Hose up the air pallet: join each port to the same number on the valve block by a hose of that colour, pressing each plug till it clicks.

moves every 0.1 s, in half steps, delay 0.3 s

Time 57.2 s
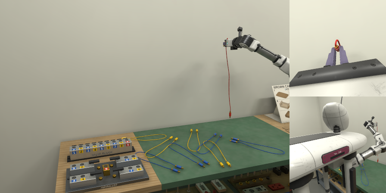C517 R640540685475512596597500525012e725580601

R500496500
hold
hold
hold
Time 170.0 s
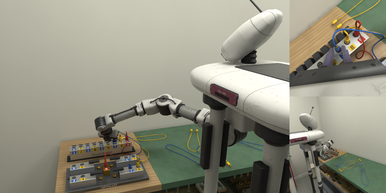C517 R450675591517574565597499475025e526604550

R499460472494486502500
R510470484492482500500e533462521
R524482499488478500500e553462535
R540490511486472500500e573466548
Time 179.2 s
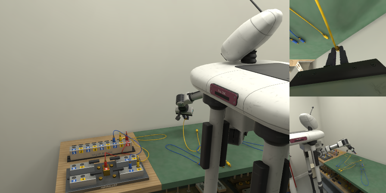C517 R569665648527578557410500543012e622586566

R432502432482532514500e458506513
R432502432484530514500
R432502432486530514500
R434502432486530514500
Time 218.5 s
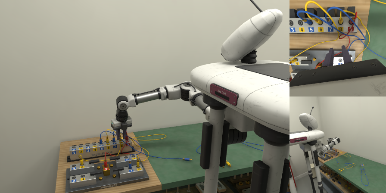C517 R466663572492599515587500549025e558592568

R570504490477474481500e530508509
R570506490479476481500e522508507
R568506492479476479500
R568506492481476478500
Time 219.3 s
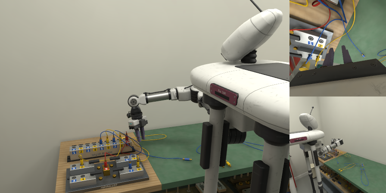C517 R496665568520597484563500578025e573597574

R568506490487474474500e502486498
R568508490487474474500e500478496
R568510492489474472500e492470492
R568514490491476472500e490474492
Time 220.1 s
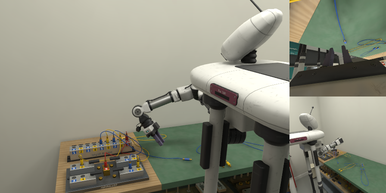C517 R526669564561577482529500596025e575592573

R530522495500498498500
R514512498
R504506498
R500502500
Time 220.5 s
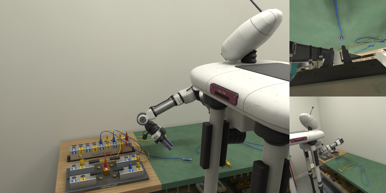C517 R537674562569571486520500598025e577593574

hold
hold
R512508502
R528516503500498500500
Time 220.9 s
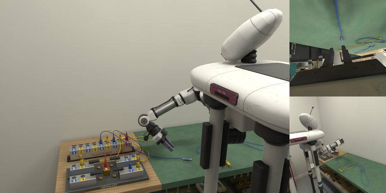C517 R538676562569571486520500598025e578594574

R546524503500496500500
R556532504500494498500e536502503
R562538506500494498500e538504503
R562540504500494500500e542508503
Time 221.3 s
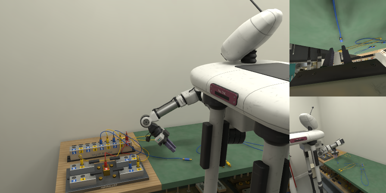C517 R542678562569571487519500598025e581594574

R550540503500494500500e534514503
R534538501e516514502
R518530502e506512502
R508522500e502510502
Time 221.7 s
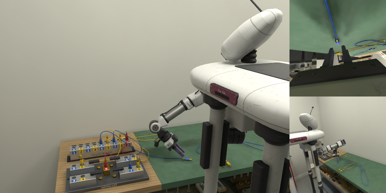C517 R556687563570570490514500599025e591597575

R504514500e502510502
R502508500
hold
hold
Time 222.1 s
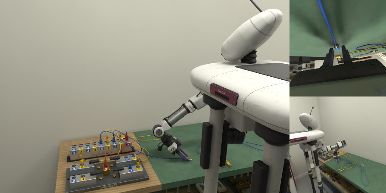C517 R559692563570570490514500599025e592599575

R500500500500500500474
hold
hold
hold
hold
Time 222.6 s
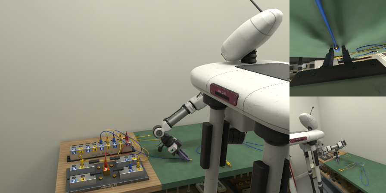C517 R559693563570570490514500599020e592600576

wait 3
R498486500
R496466500
R492444502502502504500
R486426504502506510500e524446487
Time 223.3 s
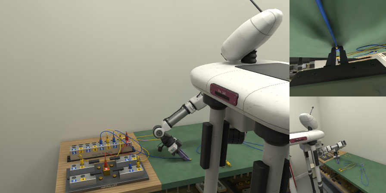C517 R559693563570570490514500599012e592600576

R472416509502512516500e530440483
R456416513503518522500e528448483
R435430520505520526500e514464488
R417446526507520526500e494480494
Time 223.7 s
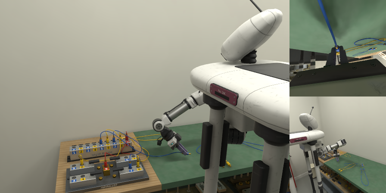C517 R557682564568573490515499599012e595592574

R403466529509520526500e476496501
R397482531511520528500e468506505
R395494531511520528500e464510505
R393500529513522528500e460514505
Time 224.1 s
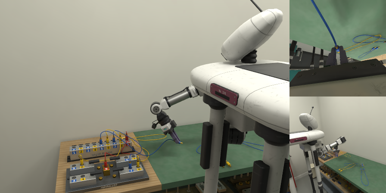C517 R544666568551584484529500596012e598584571

R391502523513522528500e456516505
R388502515515520528500e454514503
R388502505517520526500e450508499
R388502497517522526500e448502495
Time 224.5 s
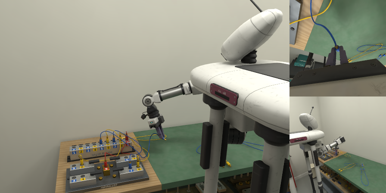C517 R521664575531594485544499590012e589585572

R390502489517522526500e448500493
R391502481519520524500e446498489
R393502473519520524500e440494486
R395500467521520521500
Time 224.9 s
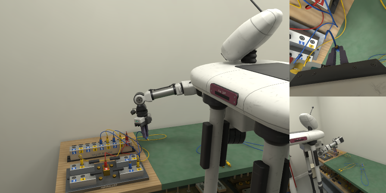C517 R497664576511599492558500581012e578587572

R397500465521520521500
R399502465521520521500e431494474
R399502465521520519500e423492466
R397500465522518517500e417496458
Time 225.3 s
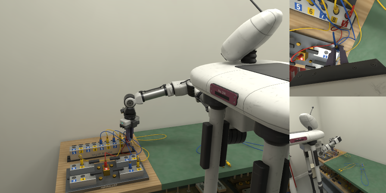C517 R474664571495600506570500571012e565586569

R399502465524518517500e413502452
R401502465524520517500e410506444
R401500465524520515500e408512436
R403500465524520513500e408520428
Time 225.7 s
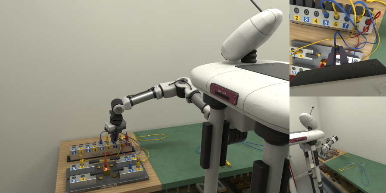C517 R452664563483596523580500560012e548585562

R405502463524520513500e406528419
R407502458524518513500e408534408
R411502450526518511500
R420502442526518509500
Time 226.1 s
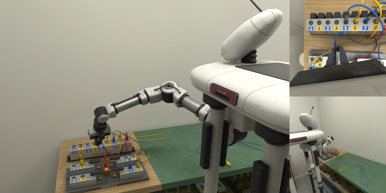C517 R430664556478588542588500547012e529588548

R440508432524516509500
R460512429520514507500
R472522443514508504500
R483530462508504502500
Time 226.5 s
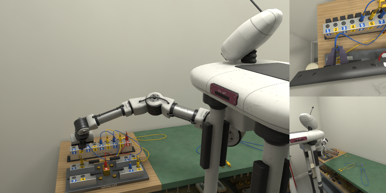C517 R411664546479578559594500533012e510598527

R492530482
R496522494
hold
hold
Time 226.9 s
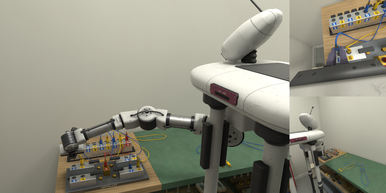C517 R404668534481570569596500526012e502607509

hold
R502502500
R502506502
R500508502
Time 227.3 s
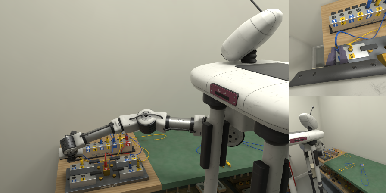C517 R404671533481570569596500526012e502610508

R500510500498500500500
R500510500
R500510502e500498496
R500510502
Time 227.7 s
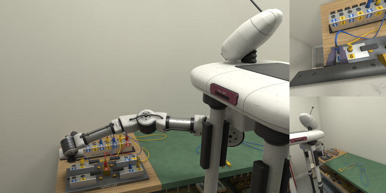C517 R404673533481570569596500526012e502610508

R500510500
R500512500
R500510500
R500510500
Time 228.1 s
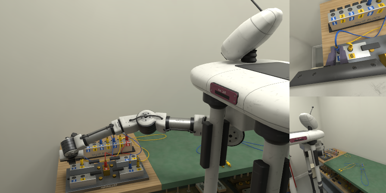C517 R404675533481570568596500526012e502610508

R500510500
R500512500
R500512500
R500514500
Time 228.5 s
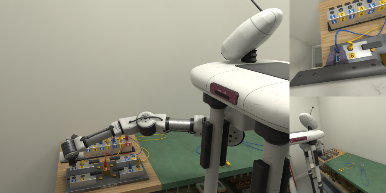C517 R404677533481570568596500526012e501612507

R500518502
R500520502
R500518502e504518506
R500522502
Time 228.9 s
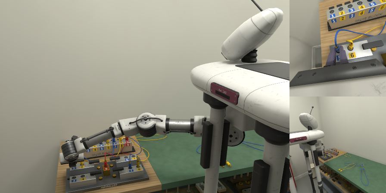C517 R404679533481570569596501526012e501613507

R500526502
R500530502
R500534502
R500530502
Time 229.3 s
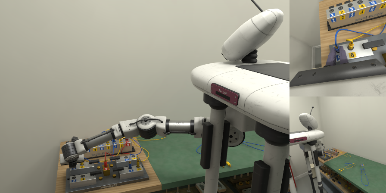C517 R404679533481569569596501526012e501616507

hold
hold
R502526500
R502520500
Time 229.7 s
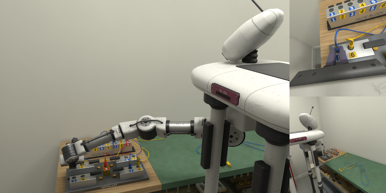C517 R404680533480569570596501526012e501617506

R500516500
R500510500
R502506500
R502502500
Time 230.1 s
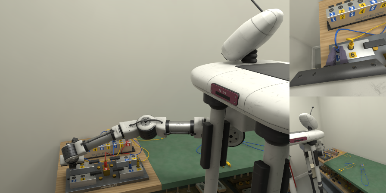C517 R404680533481569570596501526012e501616507

R502500500
hold
hold
R502500500498500498513
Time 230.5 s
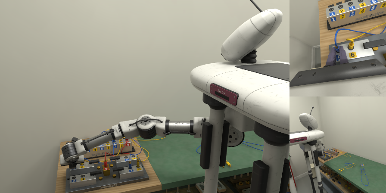C517 R404680533481570569596501527012e502616508

hold
hold
hold
R500500500500500500500
hold
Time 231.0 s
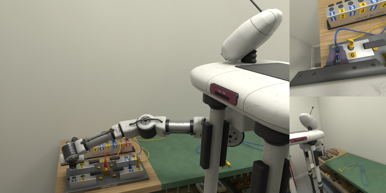C517 R404680533481570568596500527012e502616508

R502494494
R506482486
R509466476498500498500
R515452466496500498500
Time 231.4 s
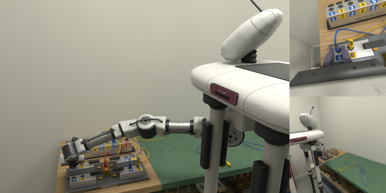C517 R404680533481570568596500527025e502616508

R519446467494502498500e508450518
R521452477490502496500e511452520
R536464491486502496500e519452543
R560478504482502494500e536450575
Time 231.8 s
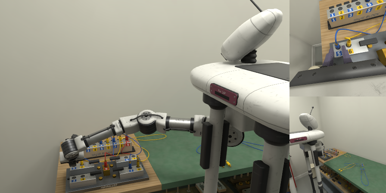C517 R406673528481571567596500527025e502610511

R584488516478502495500e553450599
R599494521476502493500e565454604
R605498523476502493500e573462600
R605500523474502493500e577468592
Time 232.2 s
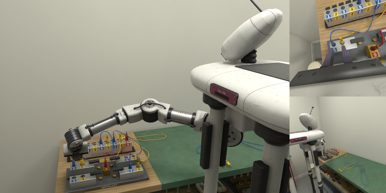C517 R415665526484578560597500526025e507599521

R605502525474502493500e582476586
R605502525474504493500e586482580
R607504525476504493500e590488574
R607502525476502493500e594492567
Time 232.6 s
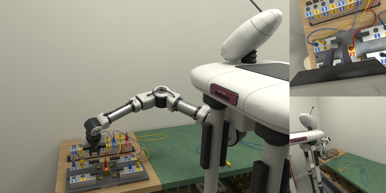C517 R437664530488588545597501525025e523590542

R605502525474502493500e598498561
R605502525474502493500e602502555
R605502523474502493500e605506549
R605502523474502493500e611508543
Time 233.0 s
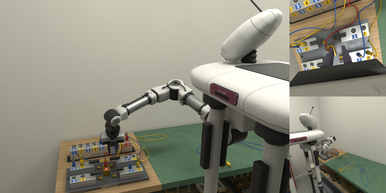C517 R460664535492595529597501523025e542586558

R607504525474504493500e611514535
R607506525474504493500e615520529
R605506525476502495500e617522521
R605506525476502495500e612522511
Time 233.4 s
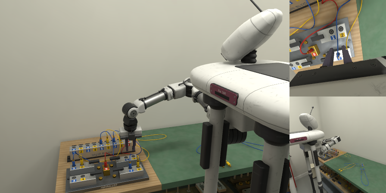C517 R483664541497599511598500522025e565587569

R605508523474502493500e612528505
R605510523474502493500e612530497
R605512525474502495500e610530489
R605512525476502495500e606526481
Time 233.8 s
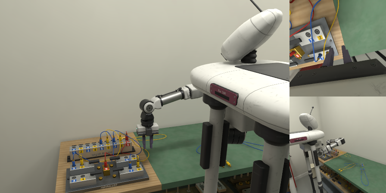C517 R505665546501600493598500520025e591591574

R605512523476502495500e597528475
R605514523476502495500e589532472
R605514525476502495500e587526466
R605512523476502495500e575524464
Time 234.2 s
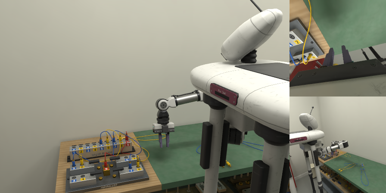C517 R528667551505596474598500519025e615597572

R603512523476502493500e567522464
R603512523476502495500e557520464
R605512523476502495500e555516463
R605512523476502495500e547512465
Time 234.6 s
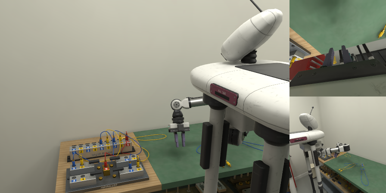C517 R551669556507590456599501517025e634603564

R603514521476500495500e539510469
R603516521476500495500e527486475
R601518517476502495500e514464484
R598522509478502495500e512472486
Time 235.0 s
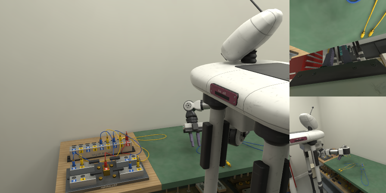C517 R576672561509578439599501515025e649608554

R582528498484500496500e514494486
R556532484492500498500
R529530479496500498500
R512524482
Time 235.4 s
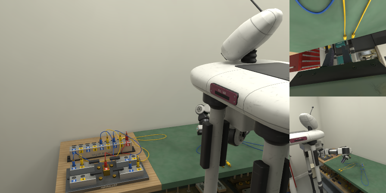C517 R595676564510567427599501514025e652603551

R502514488
hold
hold
R500500500
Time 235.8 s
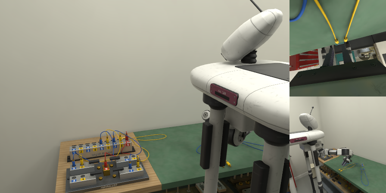C517 R603682561510564424599500514025e655605548

hold
R502504494
R502508482
R501512466502500498500
R503518454
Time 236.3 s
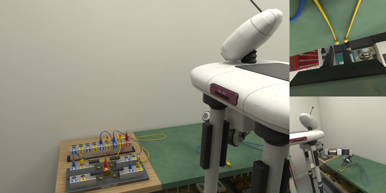C517 R603683560511564424599500514025e655606548

R503524456e518504482
R503530466e510510490
R501530478e502512498
R502524488
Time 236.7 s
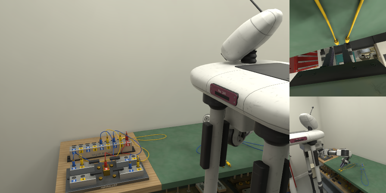C517 R604686552511564424599499514025e658606545

R502514496
R502510498
hold
R500502500
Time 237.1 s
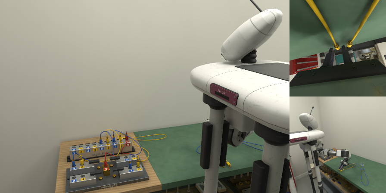C517 R604692548511564424599499514025e659609544

R500500500500498500474
hold
hold
hold
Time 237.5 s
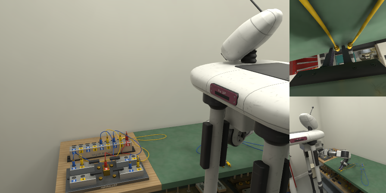C517 R604692547511564424599499514025e659609544

hold
hold
hold
hold
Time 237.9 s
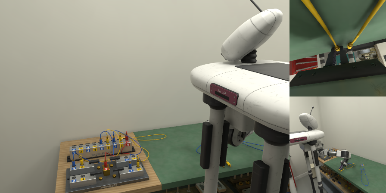C517 R604692547512564424599499515013e659609544

R498484500
R496466502
R492442502504500502500
R488424502508500502500
R478412507514500502500e505434480
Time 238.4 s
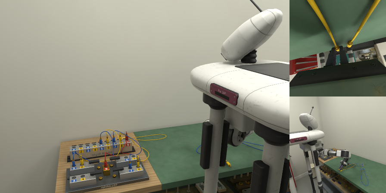C517 R604689548512564424599499515012e659607543

R464410511518500504500e496432486
R444420518522498503500e484444500
R427434524522498503500e472454517
R413454528522498505500e461468533
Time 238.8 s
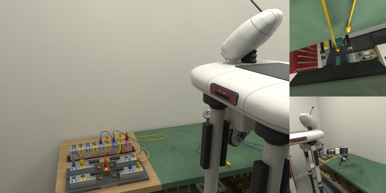C517 R599671549511572432599499515012e660594540

R403472533524498505500e453478543
R399486533524498505500e445486549
R397496533524498505500e439490552
R397500535524498505500e437496552
